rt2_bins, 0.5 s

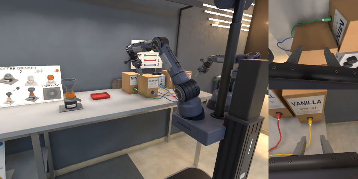R 515 -444 1045, 58 0 -81, 0 -100 0, 38. L 587 217 1096, 2 -42 -91, 99 -14 8, 60. Base. Camera -519 857 1293, 85 -45 -26, -46 -89 3

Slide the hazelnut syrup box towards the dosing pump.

0 111 125 141 127 130 128 167 128 130 45 114 143 151 116 128 128 128
